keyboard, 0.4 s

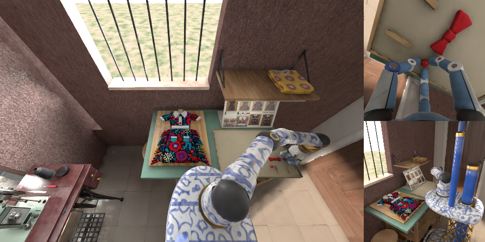R 710 806 312, -1 100 0, -10 0 99, 20, tips 0 -18 146, 16 10 146, -15 9 146. Base. Head 0 52. Camera 828, 0 78 62, 100 0 0

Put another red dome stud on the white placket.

> x6 thumb 0 -1 0 index 2 1 0 middle 3 -2 0
